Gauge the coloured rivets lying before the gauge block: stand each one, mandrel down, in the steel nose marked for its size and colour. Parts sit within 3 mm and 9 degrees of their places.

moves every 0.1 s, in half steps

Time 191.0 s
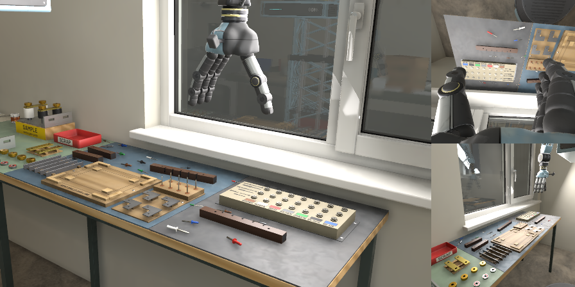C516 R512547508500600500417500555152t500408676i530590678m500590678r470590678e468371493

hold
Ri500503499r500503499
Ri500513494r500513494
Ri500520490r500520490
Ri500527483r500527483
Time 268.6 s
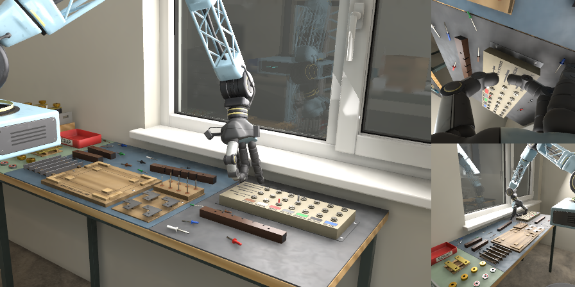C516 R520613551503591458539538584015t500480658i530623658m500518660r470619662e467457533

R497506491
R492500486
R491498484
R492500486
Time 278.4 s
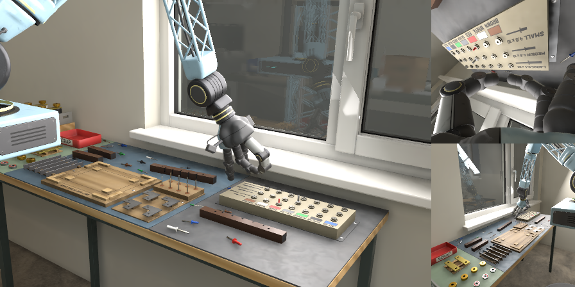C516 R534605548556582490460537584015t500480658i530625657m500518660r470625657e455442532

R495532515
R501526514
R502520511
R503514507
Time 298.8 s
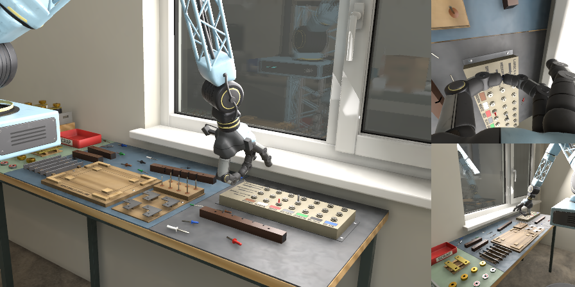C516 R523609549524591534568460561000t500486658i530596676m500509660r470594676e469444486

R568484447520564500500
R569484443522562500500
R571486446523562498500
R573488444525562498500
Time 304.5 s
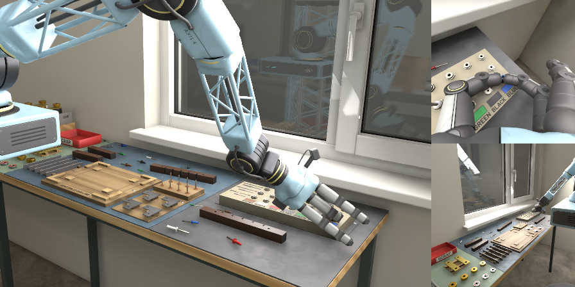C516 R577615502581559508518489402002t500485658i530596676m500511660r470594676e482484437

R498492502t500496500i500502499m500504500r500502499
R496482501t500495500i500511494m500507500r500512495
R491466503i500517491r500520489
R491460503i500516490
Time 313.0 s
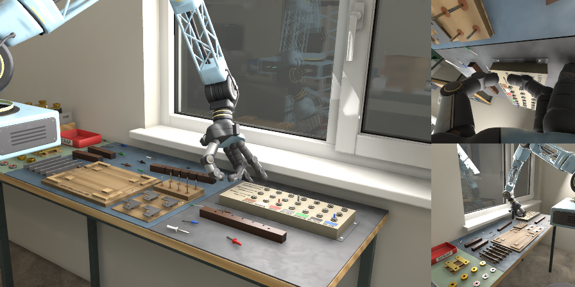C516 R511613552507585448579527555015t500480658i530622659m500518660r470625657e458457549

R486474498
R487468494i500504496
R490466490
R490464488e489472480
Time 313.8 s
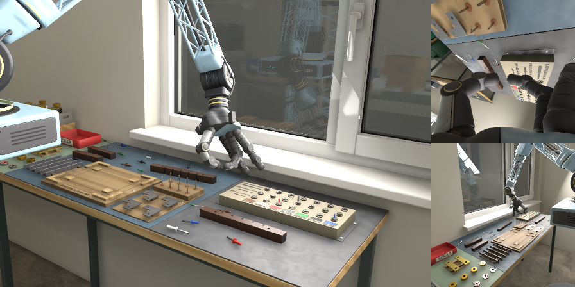C516 R508604550507585448579528555015t500480658i530622659m500518660r470625657e453449545

hold
R512510514
R524520527
R530526536
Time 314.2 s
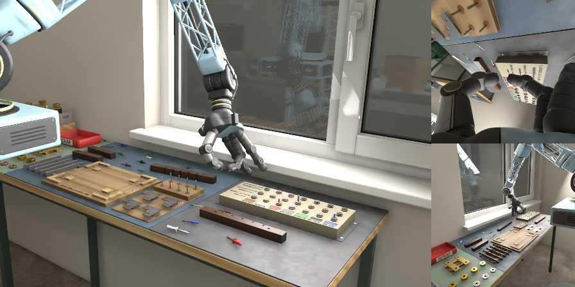C516 R511606554507585448579528555015t500480658i530622659m500518660r470625657e455451546

R529526532
R525526521
R521530508
R518528501
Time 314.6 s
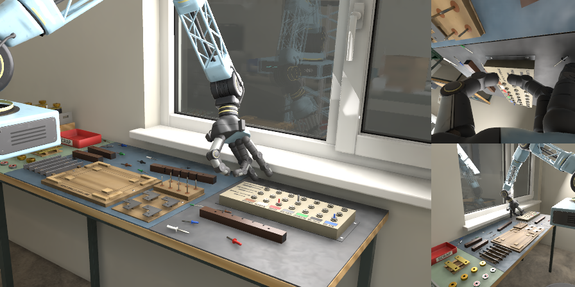C516 R516612557507585447579528555015t500480658i530622659m500518660r470625657e459459549

R513522498
R504514499
R493506495
R485498493i500502498
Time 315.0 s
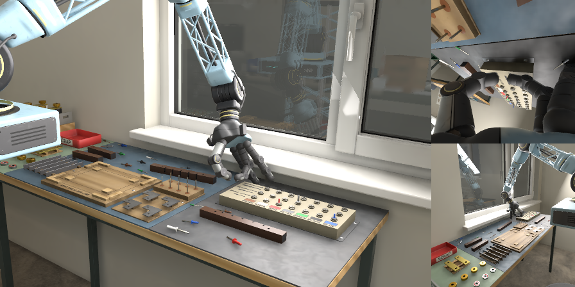C516 R516614557507585448579527555015t500480658i530623659m500518660r470625657e460461550

R481498493i500502498
R481500491i500504496
R482500489
R484498487i500503497
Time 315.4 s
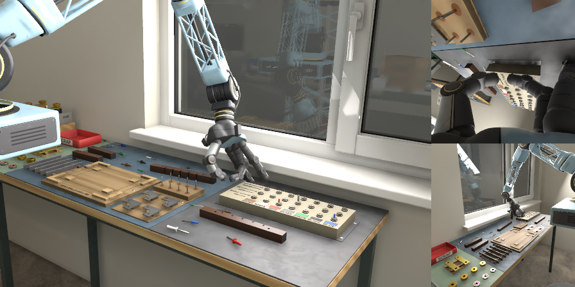C516 R512614555507585448579527555015t500480658i530622659m500518660r470625657e458459550

R484500485
R488500486
R490500486i500503497e502494490
R492500488i500499501
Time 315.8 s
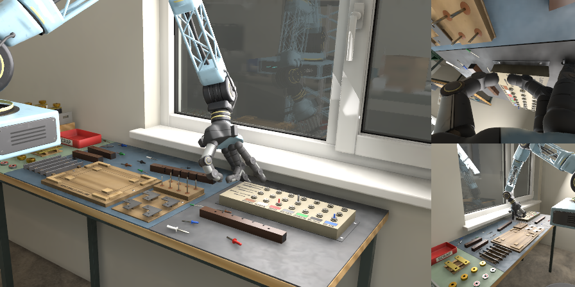C516 R510614552507585448579527555015t500480658i530621660m500518660r470625657e458457549

R496500491i500505495
R497500495i500503497
R496498497i500505495
R492488499
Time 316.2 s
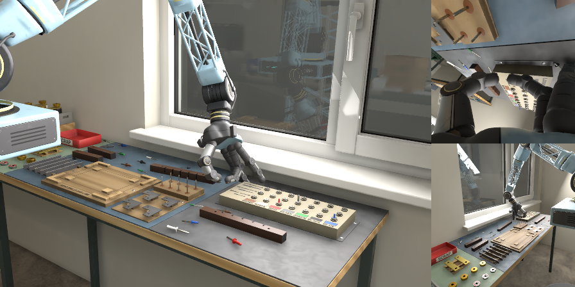C516 R509614551507585448579527555015t500480658i530621660m500518660r470625657e458457549

R487476504
R485468505
R487466506
R487468502
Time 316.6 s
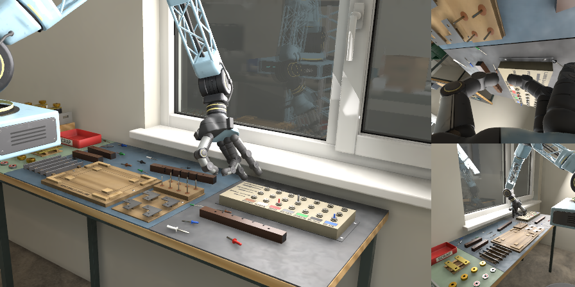C516 R506608552507585448579527555015t500480658i530621660m500518660r470625657e454452548

R487470502
R492480501
hold
hold
hold
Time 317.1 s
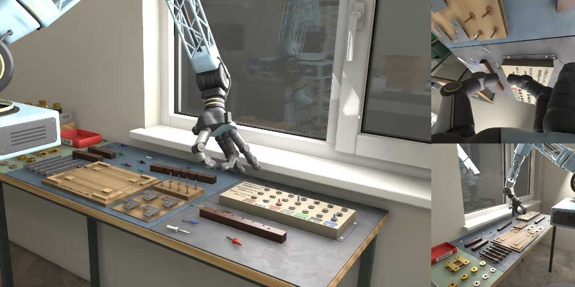C516 R505604552507585448579528555015t500480658i530621660m500518660r470625657e452449546

hold
R489492506500510500500
R476484510502524500500
R465484516502536500500
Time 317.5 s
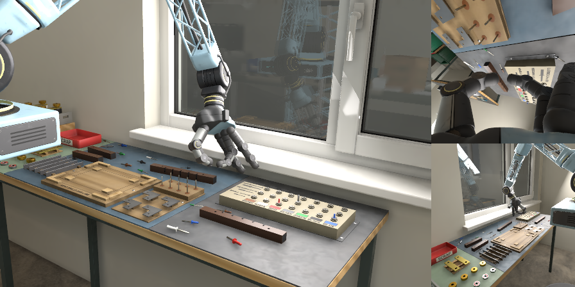C516 R502602553502585448584527547015t500480658i530621660m500518660r470625657e452448546

R462494518500542500500
R473506517498538502500
R488510510498528502500
R498508502
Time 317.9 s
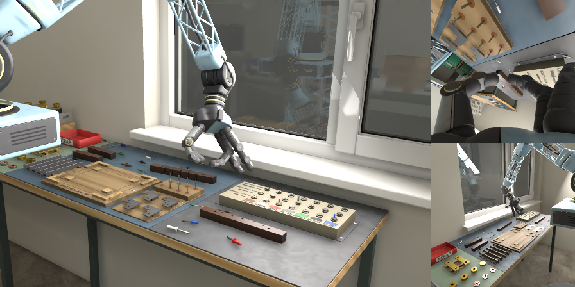C516 R497603556489585448593528526015t500480658i530621660m500518660r470625657e453450547

R498504500500506500500
hold
hold
hold
hold
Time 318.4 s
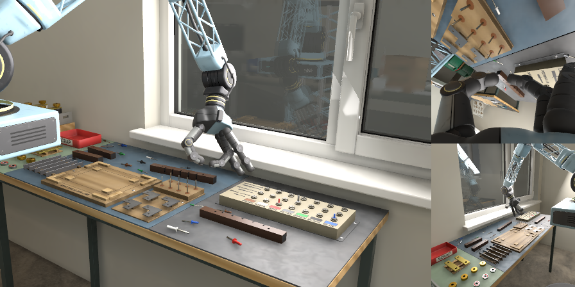C516 R497603556489585448593528525015t500480658i530621660m500518660r470625657e454451547

R502520511e513518504
R502540521
R507548516
R514536502
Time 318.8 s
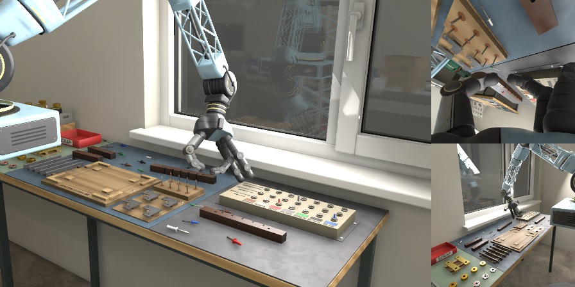C516 R498610559488585448593528525015t500480658i530621660m500518660r470625657e456456550

R515524495
R511520494
R506516499
R504512499
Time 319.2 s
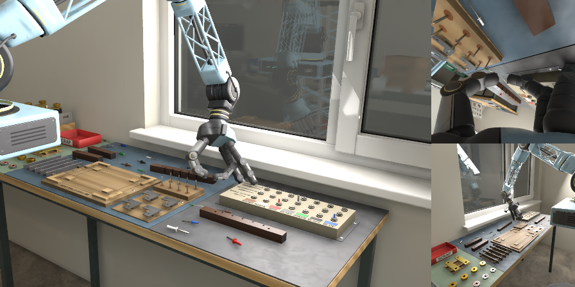C516 R500614558489585448593528525015t500480658i530621660m500518660r470625657e459460551

Ri500506494
Ri500507494
R500504500
Ri500503497
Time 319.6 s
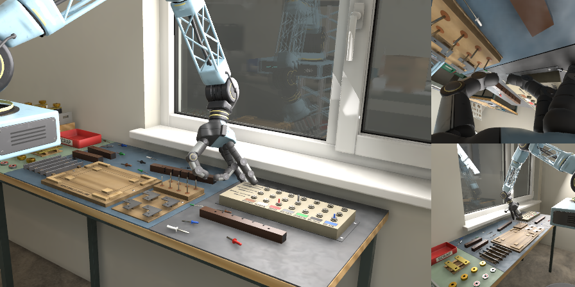C516 R500615558490585448593526525015t500480658i530627655m500518660r470625657e459460551

Ri500499501
R500492498
R500474498
R508468491i500499501
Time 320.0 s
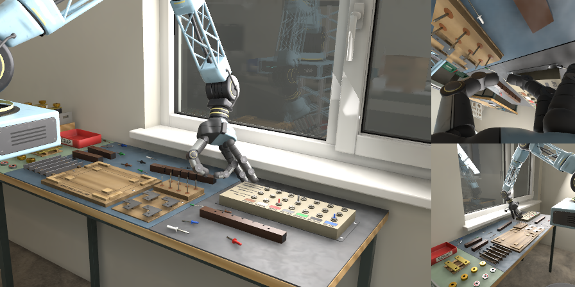C516 R500612558489585448593527525015t500480658i530625656m500518660r470625657e458459550

R522480480
R527500476
R517514487
R503516496
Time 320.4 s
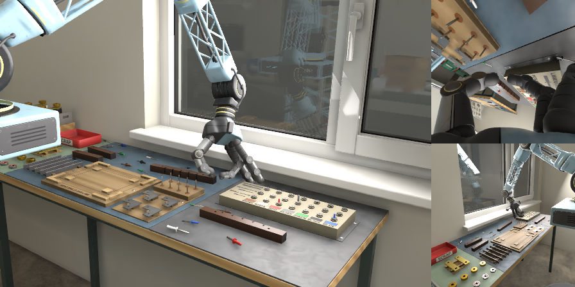C516 R504612554488585448593528525015t500480658i530625657m500518660r470625657e460458548

R498514500
R508508499
R522504502
R534500504
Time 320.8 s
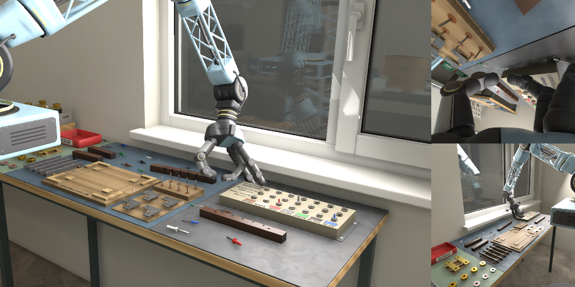C516 R507613555489585448593528525015t500480658i530625657m500518660r470625657e461461549

R538500505
R538498505
R538500505e518518491
R530500503
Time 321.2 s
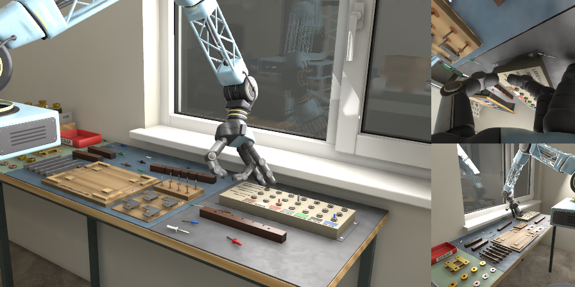C516 R514613556488585448593528525015t500480658i530625657m500518660r470625657e464464548

R516496501
R500488502
R489480504
R481476507
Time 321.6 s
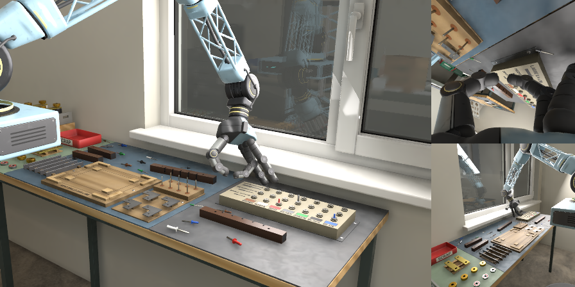C516 R514611556489585448593528525015t500480658i530625657m500518660r470625657e464463547

R476470510
R472468509
R472466511
R478474508
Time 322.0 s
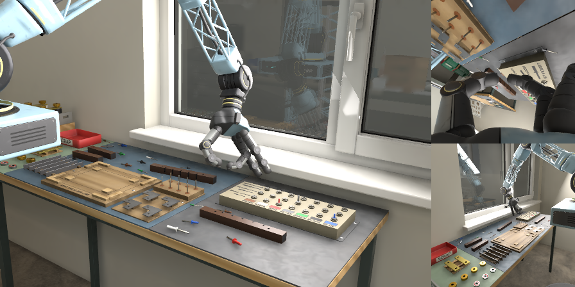C516 R509604558489585448593527525015t500480658i530625657m500518660r470625657e460457547

R489484504
R498496500
hold
hold
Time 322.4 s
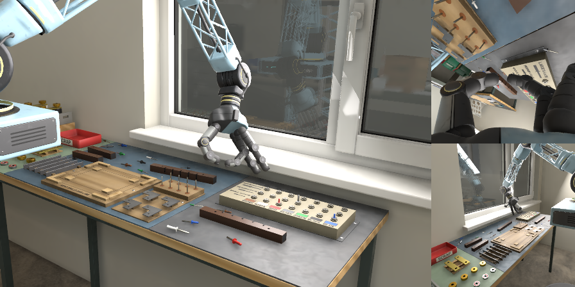C516 R508603558489585448593528525015t500480658i530625657m500518660r470625657e458456547

R483510493
R466520484
R457526480
R461524481
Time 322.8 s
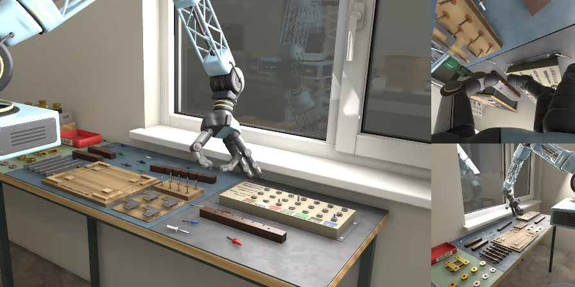C516 R502607555489585448593528525015t500480658i530625657m500518660r470625657e457455547

R482526487
R502528490
R515526495
R515522497
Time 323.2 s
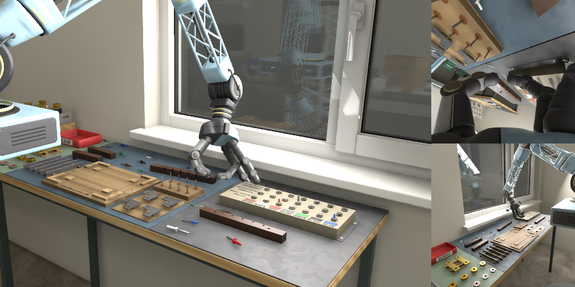C516 R502612554489585448593528525015t500480658i530625657m500518660r470625657e459458548

R509514497
R504508499
R514504502i500502498
R528502505
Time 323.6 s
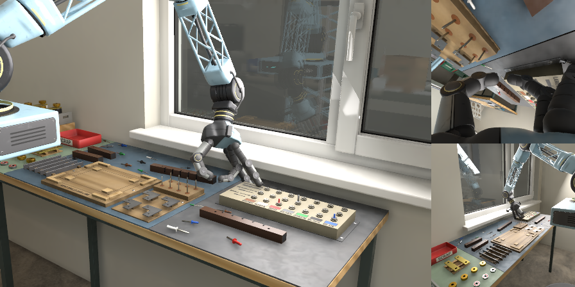C516 R504614554489585448593527525015t500480658i530626656m500518660r470625657e460460549

R537502507e520518491
R537500507i500499500
R537500509
R535500510i500501499
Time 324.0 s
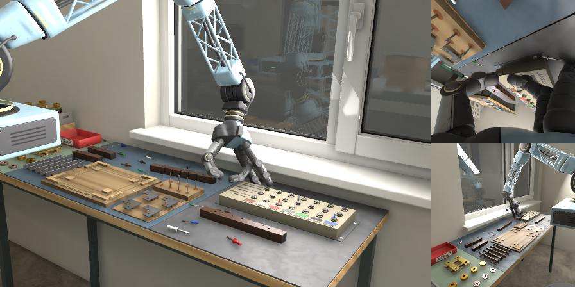C516 R512614555489585448593528525015t500480658i530621660m500518660r470625657e463463548

R521498506i500503497
R508494501i500499500
R494486501i500505496
R487478504i500503497
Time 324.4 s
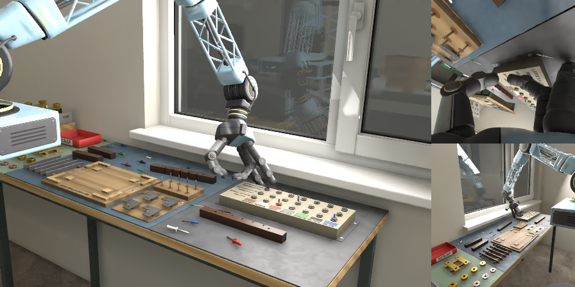C516 R513613556489585448593528525015t500480658i530619662m500518660r470625657e464464547

R481470505i500503497
R479466506i500505496
R479464506i500505496
R479466506
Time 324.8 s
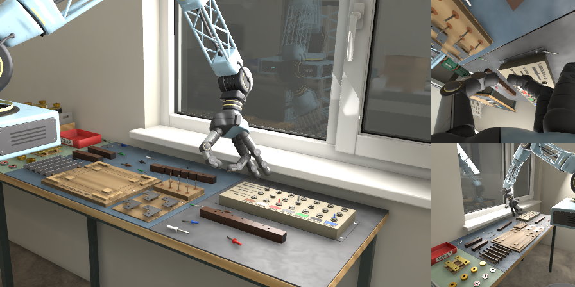C516 R509606557489585448593527525015t500480658i530623659m500518660r470625657e460458547

R485478503i500503497
hold
hold
hold
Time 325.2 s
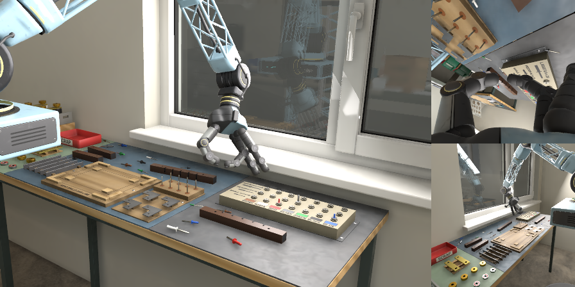C516 R508604558489585448593527525015t500480658i530624657m500518660r470625657e458456547

hold
R485508503494506501500
R470516507487512502500
R462520509485514503500
R468520509486514501500
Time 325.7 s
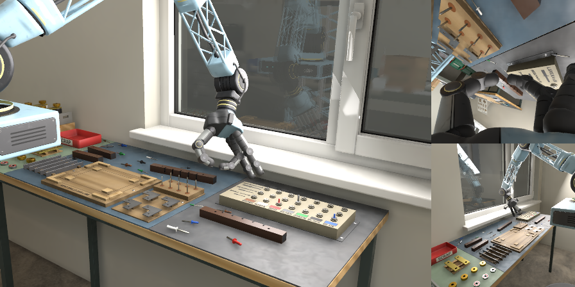C516 R504606558485582445594530518015t500480658i530624657m500518660r470625657e458460551

R488524498
R508530491496504501500
R514526490
R507520495
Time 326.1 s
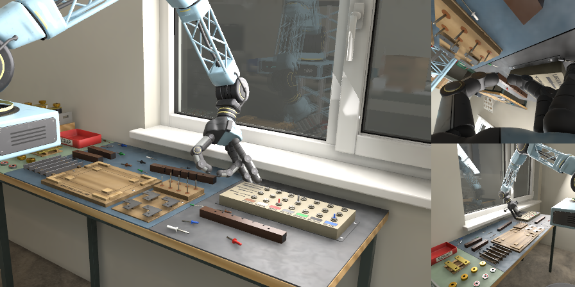C516 R502611557481578441594531511015t500480658i530624657m500518660r470625657e460465554

R500510500
hold
hold
hold
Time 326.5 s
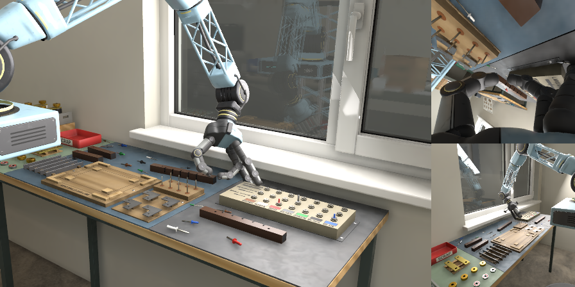C516 R503612557482579441595531512015t500480658i530625657m500518660r470625657e461466554

hold
R502504500
R513504504
R527502507e518518493
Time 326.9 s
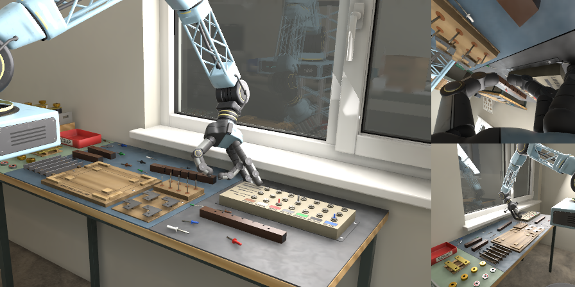C516 R504613558482579441595530512015t500480658i530625657m500518660r470625657e461466554

R535502508
R537502507
R537500507
R535500506
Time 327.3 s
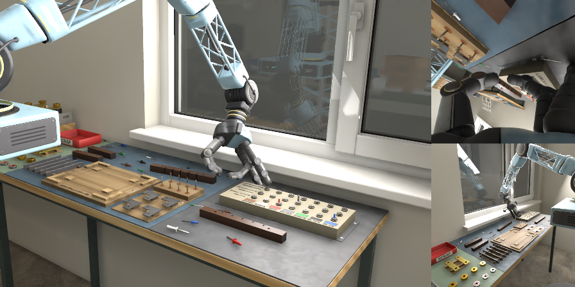C516 R511613560482579441594531512015t500480658i530625657m500518660r470625657e464471553

R524496504
R508492503
R495484505
R486476508
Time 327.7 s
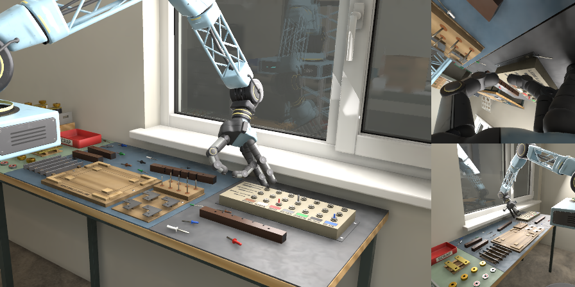C516 R513611560481579441594531512015t500480658i530625657m500518660r470625657e465471553

R485468505
R484464499
R485462495
R487464496
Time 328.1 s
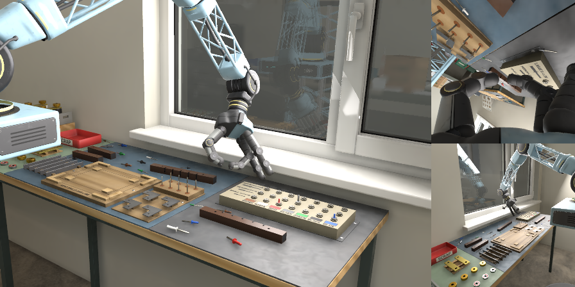C516 R510605561482579441594531512015t500480658i530625657m500518660r470625657e462465552

R490476498
hold
hold
hold
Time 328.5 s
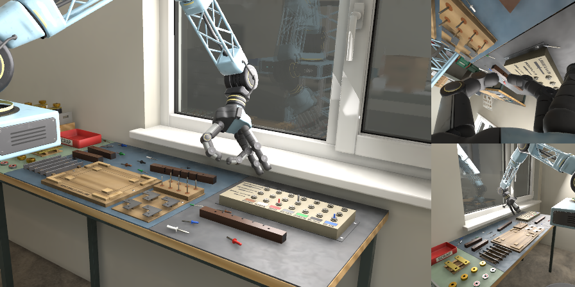C516 R509601560481579441594531512015t500480658i530625657m500518660r470625657e460463551

R482512497
R463524493
R450530493
R456530494
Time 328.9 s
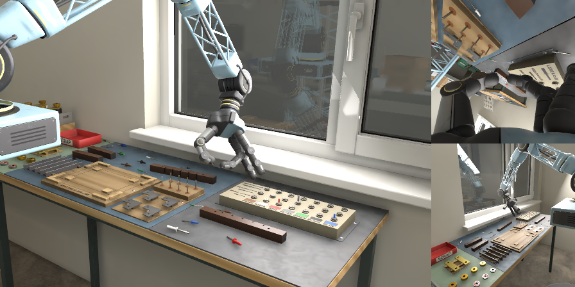C516 R503605559481579441594531512015t500480658i530625657m500518660r470625657e459462553

R481532491
R506532487
R516524489
R507516495
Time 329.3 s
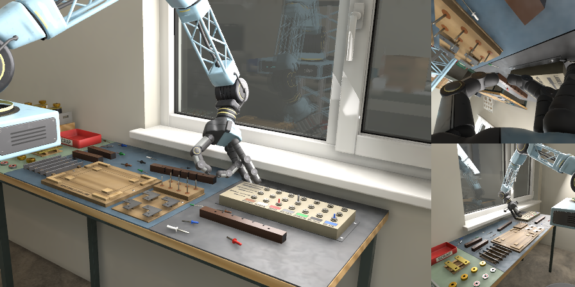C516 R502611557481578441594531512015t500480658i530625657m500518660r470625657e460465554

R500508502e507504495
hold
R499504504
R499502508
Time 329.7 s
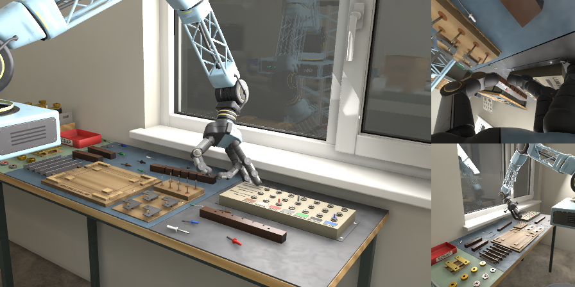C516 R502612558482579441594531512015t500480658i530625657m500518660r470625657e461466553

R498502512
R500502512
R499500508
R499498504
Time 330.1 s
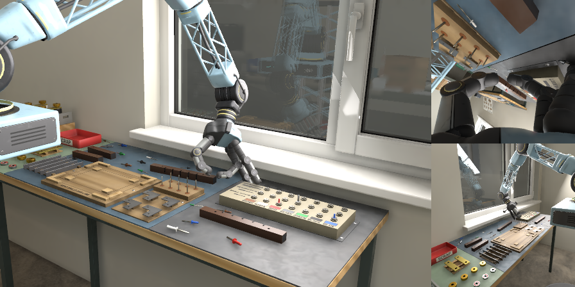C516 R502612560482579441595530512015t500480658i530625656m500518660r470625657e461466554

R500494500
R500490500
R491484504
R484478509
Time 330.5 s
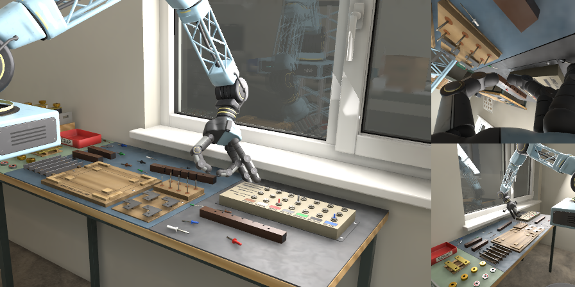C516 R502611560481579441594531512015t500480658i530625657m500518660r470625657e460465554

R482472507
R484468499
R487468494
R489468494
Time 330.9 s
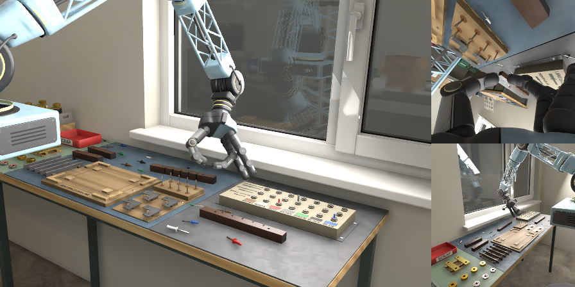C516 R498605561482579441594531512015t500480658i530625657m500518660r470625657e457460553

R492480497
hold
hold
hold
